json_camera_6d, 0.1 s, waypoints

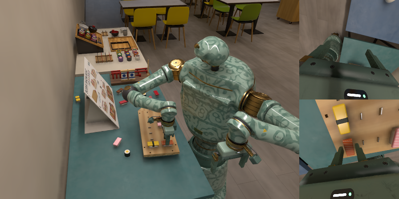R 91 217 1189, 0 81 58, -14 -58 81, 36. L 295 254 836, -1 82 57, -97 13 -20, 110. Base. Camera 1713, 1 -82 -57
{"right": {"position": [0.091, 0.217, 1.189], "rotation": [-0.991, 0.081, -0.111, -0.137, -0.577, 0.805], "gripper": 0.036}, "left": {"position": [0.295, 0.254, 0.836], "rotation": [0.239, 0.560, -0.793, -0.971, 0.127, -0.203], "gripper": 0.110}, "base": [0.000, 0.000, 0.000]}

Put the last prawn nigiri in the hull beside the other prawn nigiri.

{"right": {"position": [0.051, 0.194, 1.185], "rotation": [-0.964, 0.154, -0.216, -0.266, -0.559, 0.785], "gripper": 0.036}, "left": {"position": [0.293, 0.255, 0.837], "rotation": [0.239, 0.560, -0.793, -0.971, 0.127, -0.203], "gripper": 0.110}, "base": [0.000, 0.001, 0.000]}
